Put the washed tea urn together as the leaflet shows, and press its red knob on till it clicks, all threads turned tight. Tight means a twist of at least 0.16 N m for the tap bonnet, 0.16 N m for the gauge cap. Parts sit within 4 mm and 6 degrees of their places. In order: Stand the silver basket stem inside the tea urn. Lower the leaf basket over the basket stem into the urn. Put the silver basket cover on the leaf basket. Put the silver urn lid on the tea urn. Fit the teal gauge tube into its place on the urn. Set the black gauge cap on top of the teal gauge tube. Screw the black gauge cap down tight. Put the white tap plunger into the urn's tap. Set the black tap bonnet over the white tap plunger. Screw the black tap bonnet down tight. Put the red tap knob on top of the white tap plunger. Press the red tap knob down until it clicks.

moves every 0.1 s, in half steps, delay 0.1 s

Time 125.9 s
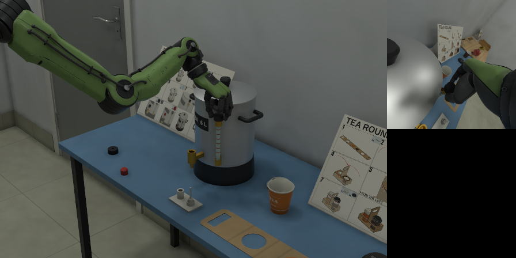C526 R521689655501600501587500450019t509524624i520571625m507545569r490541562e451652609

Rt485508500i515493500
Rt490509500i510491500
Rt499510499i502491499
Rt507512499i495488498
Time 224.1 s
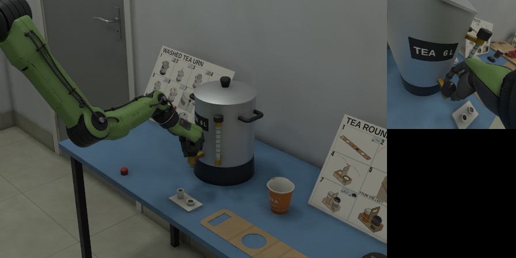C526 R500723662504597525599500484010t499529625i532564626m506545569r490542562e433667592

R498500501t513507498i491491496
Rt514508498i490491496
Rt514510497i491490496
Rt514511497i492489497
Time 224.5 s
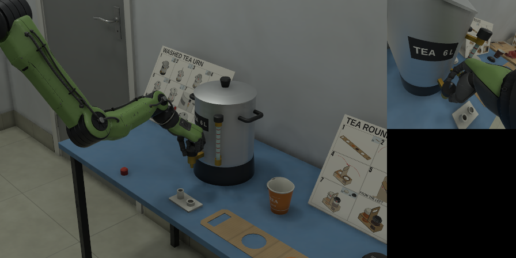C526 R500724662504597525599500484017t505524625i524567625m506545569r490542562e433667592

Rt512513497i494489497
Rt506500499i495502500
Rt503498499i497504500
Rt502496499i499506500
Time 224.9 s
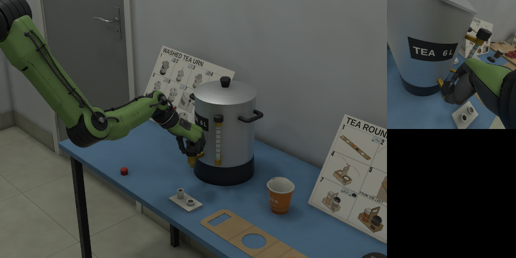C526 R500723662504597525599500484021t515521625i515569625m506545569r490542562e433667591

Rt498497500i503504500
Rt490500500i510501500
Rt483505500i517496500
Rt481509500i517492500
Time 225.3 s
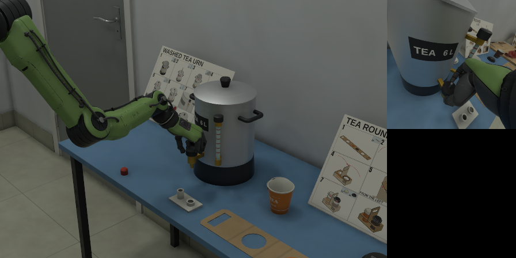C526 R500723662504597525599500484026t510518624i521573625m506545569r490542562e433667592

Rt488510500i510491500
Rt498511500i501489499
Rt508513500i494487498
Rt510513499i492487497
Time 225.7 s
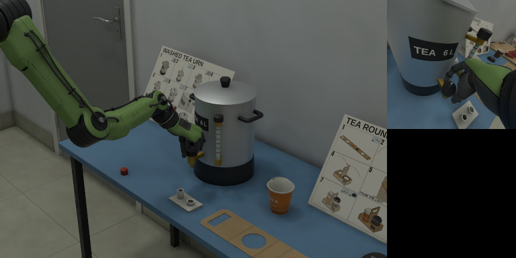C526 R500723663504597525599500484009t497530625i534563625m506545569r490542562e433667592

Rt511507500i493490497
Rt511506500i493490497
Rt512506499i492491496
Rt513506499i491491496
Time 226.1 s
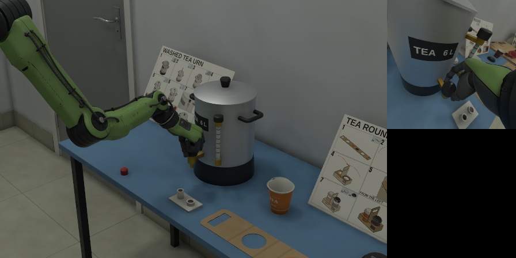C526 R500724662504597525599500484010t499530624i531564626m506545569r490542562e433667592

Rt514507498i491491496
Rt514509498i491490497
Rt514510497i492490497
Rt513512497i493489497
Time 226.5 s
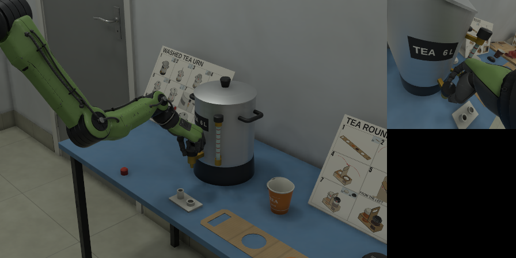C526 R500724662504597525599500484017t506524625i522567625m506545569r490542562e433667592

Rt512513497
Rt505499500i497503500
Rt503496499i499506500
Rt501496499i501506500
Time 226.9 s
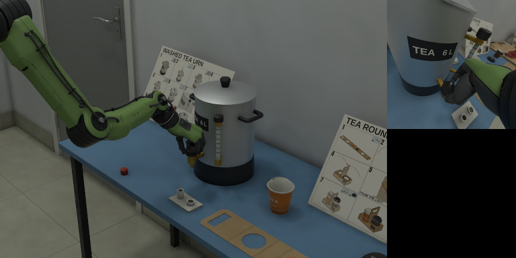C526 R500723662504597525599500484021t514521625i515569625m506545569r490542562e433667591

Rt494498500i506503500
Rt486502500i514498500
R500502500t481508500i518493500
Rt485510500i514491500
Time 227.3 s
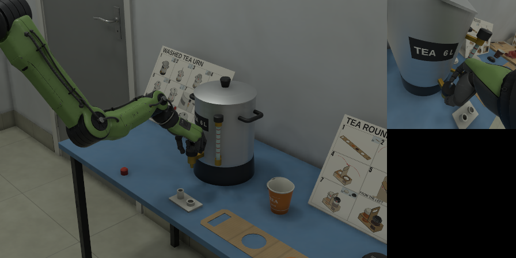C526 R500723663504597525599500484025t506519624i525572625m506545569r490542562e433667592

Rt494511500i505491500
Rt505513500i497489498
Rt510514499i492487497
Rt511508500i493489497
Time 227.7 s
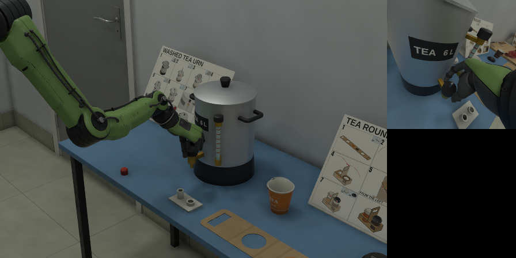C526 R500724663504597525599500484008t497531625i534563625m506545569r490542562e433667592

Rt511507500i493490497
Rt512506500i493491497
Rt512507499i491491497
Rt514507498i491491496
